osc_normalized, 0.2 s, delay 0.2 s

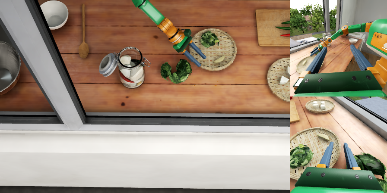R 605 -252 868, 82 18 -54, 21 -98 -2, 34. L 408 71 1100, -23 -97 -7, -96 22 15, 80. Camera 1080 -1009 2533, -29 26 -92, 69 72 -2

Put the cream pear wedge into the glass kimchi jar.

[0.004, -0.004, -0.030, 0.000, 0.000, 0.000, 0.15, 0.000, 0.000, 0.000, 0.000, 0.000, 0.000, -1.00]
